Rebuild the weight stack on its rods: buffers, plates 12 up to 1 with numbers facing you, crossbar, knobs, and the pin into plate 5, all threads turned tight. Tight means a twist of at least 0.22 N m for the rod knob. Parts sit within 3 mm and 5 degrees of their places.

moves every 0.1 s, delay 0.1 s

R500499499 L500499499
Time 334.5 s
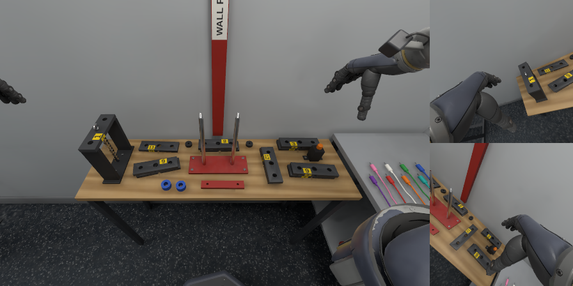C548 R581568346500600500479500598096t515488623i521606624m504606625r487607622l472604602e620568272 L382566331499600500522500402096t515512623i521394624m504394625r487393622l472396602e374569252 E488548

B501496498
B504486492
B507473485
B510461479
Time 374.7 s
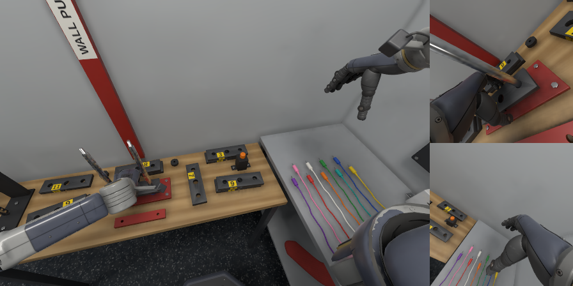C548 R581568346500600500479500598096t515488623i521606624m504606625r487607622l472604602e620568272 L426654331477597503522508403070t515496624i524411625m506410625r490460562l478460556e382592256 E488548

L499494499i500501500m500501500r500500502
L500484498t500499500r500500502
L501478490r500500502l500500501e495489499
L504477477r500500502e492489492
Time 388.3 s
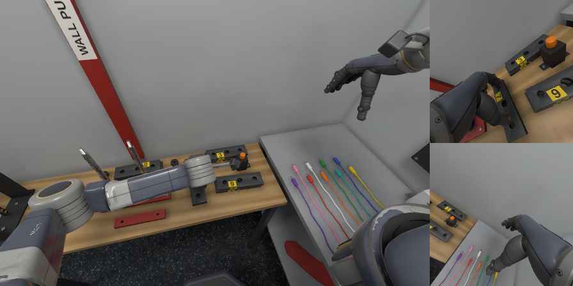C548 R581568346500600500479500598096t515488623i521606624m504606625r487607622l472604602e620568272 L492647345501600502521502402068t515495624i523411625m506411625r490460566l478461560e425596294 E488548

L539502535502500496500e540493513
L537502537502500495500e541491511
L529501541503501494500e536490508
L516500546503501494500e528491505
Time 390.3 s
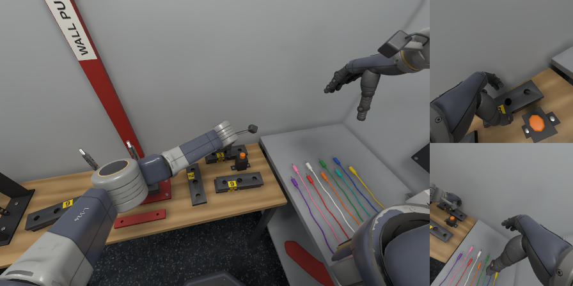C548 R581568346500600500479500598096t515488623i521606624m504606625r487607622l472604602e619568272 L512649378515599505519503402068t515495624i523411625m506411625r490460566l478461560e448590299 E488548

L500510499
L499514499500501500500
L499514499
L499513499
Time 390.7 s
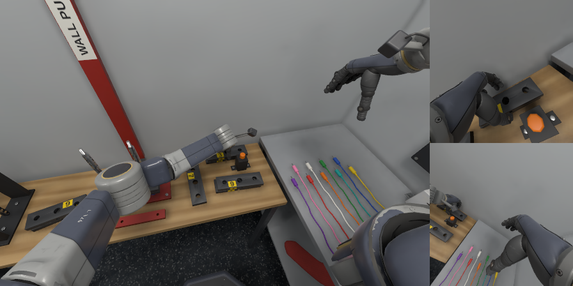C548 R581568346500600500479500598096t515488623i521606624m504606625r487607622l472604602e619568272 L512655378514599505518502402066t515494624i523412625m506412625r490460566l478461560e450592298 E488548

L499510499
L499505499
hold
hold
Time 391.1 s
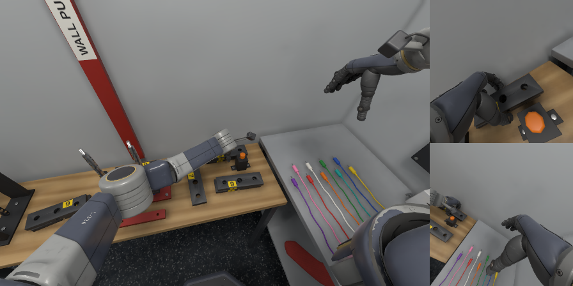C548 R581568346500600500479500598096t515488623i521606624m504606625r487607622l472604602e619568272 L512658379515599505518502402066t515494624i523412625m506412625r490460566l478461560e451593298 E488548

Lt500495500i500505500m500504500
Lt500487500i500513500m500512500
Lt500488500i500513500m500512500
Lt500489500i500510500m500511500
L500499498t501488499i500505500m500504499r500500499l501500499
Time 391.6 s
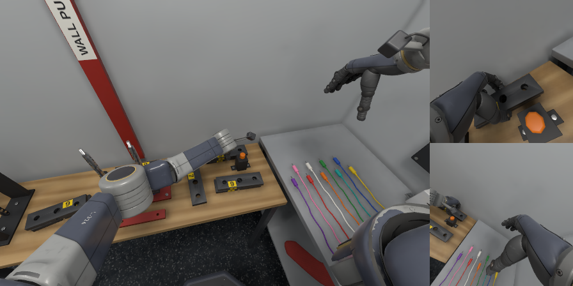C548 R581568346500600500479500598096t515488623i521606624m504606625r487607622l472604602e619568272 L512658379514599505518503402050t515487624i524421625m506421626r490460566l478461560e451593298 E488548

Lt502473494i499512498m500510497r500500497l501500497
L500498498t503461488i498518496m499516494
L500493498t503463489i498519496r500500497l501500497
L500486498t503462488i498522495m499520494r500500497
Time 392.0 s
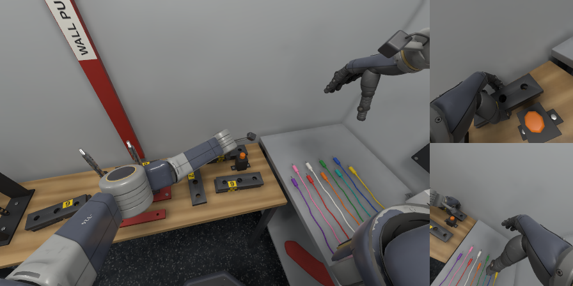C548 R581568346500600500479500598096t515488623i521606624m504606625r487607622l472604602e620568272 L512658378514599505519503402047t515483624i523421625m506421625r490460563l479461557e451593298 E488548

L500475498r500500497l500500498
L500464496r500500497l500500498
L500453491501499499500e488484508
L501448487r500499497l500499498e489482509
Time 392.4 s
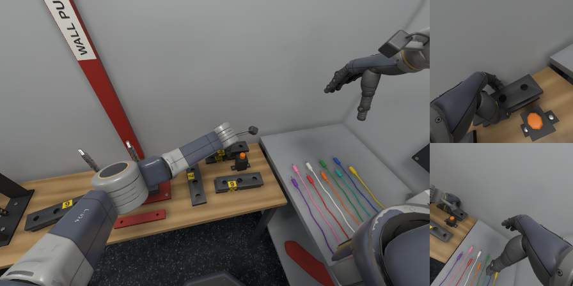C548 R581568346500600500479500598096t515488623i521606624m504606625r487607622l472604602e619568271 L513645376515599506519503402047t515484624i523421625m506421625r490460559l479461554e446589299 E488548

L502445486500499500500e492481507
L501445485e494480507
L497444484500498500500m500520494r500499499l500499498e491478506
L491446484e489479505
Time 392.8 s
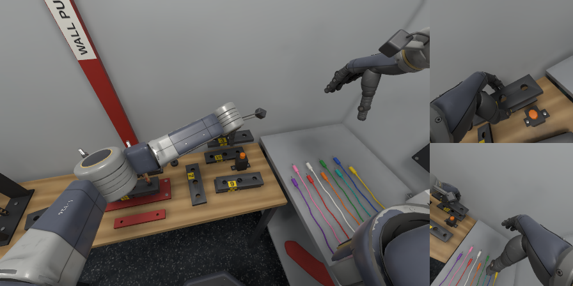C548 R581568346500600500479500598096t515488623i521606624m504606625r487607622l472604602e619567272 L513622370515599506522503402047t515484624i523421625m506421625r490459557l479459552e441581302 E488548

L484447484500498500500e486480504
L477451483r499499499l500499500e481482502
L469456483500498500500e474485499
L462463484e471488497
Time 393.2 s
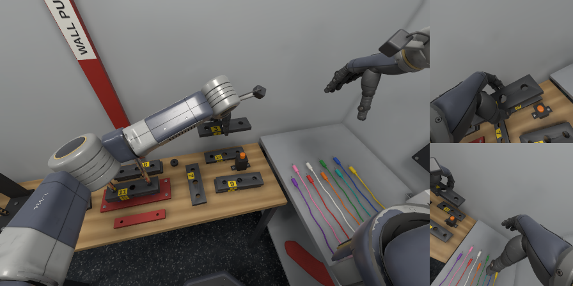C548 R581568346500600500479500598096t515488623i521606624m504606625r487607622l472604602e619568272 L505604364514599507524503403047t515484624i523421625m506421625r490458556l478458551e435575303 E488548

L456470485499498500500e465492493
L452476486499498500500e464496490
L449482488500498500500e462501486
L448488489e460503482
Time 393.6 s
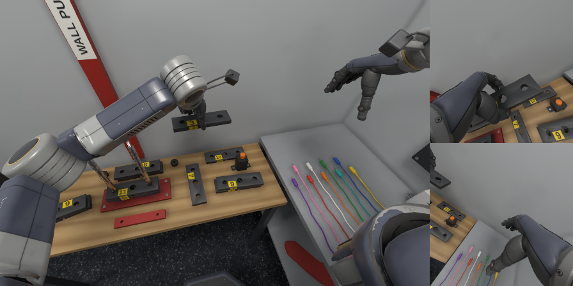C548 R581568346500600500479500598096t515488623i521606624m504606625r487607622l472604602e620567272 L486593359514599507527503404047t515484624i523421625m506421625r490458556l478458551e420572300 E488548

L447490489500499500500e461504479
L447491489500498500500e463503477
L447491489e466505475
L448491489499499500500e469505474
